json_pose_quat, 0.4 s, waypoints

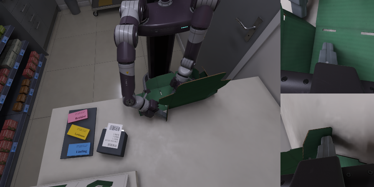R 594 -137 886, 28 74 -62, 1 -65 -76, 0. L 503 -67 880, 48 -41 -77, -87 -10 -49, 0. Base. Camera 852 -238 1605, -50 -1 -87, 13 99 -9
{"right": {"position": [0.594, -0.137, 0.886], "rotation": [0.417, -0.898, 0.054, -0.128], "gripper": 0.000}, "left": {"position": [0.503, -0.067, 0.880], "rotation": [0.029, -0.660, 0.672, -0.335], "gripper": 0.000}, "base": [0.000, 0.000, 0.000]}

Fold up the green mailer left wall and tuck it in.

{"right": {"position": [0.536, -0.190, 0.906], "rotation": [0.371, -0.908, 0.068, -0.181]}, "left": {"position": [0.501, -0.067, 0.876], "rotation": [0.027, -0.662, 0.672, -0.331]}}
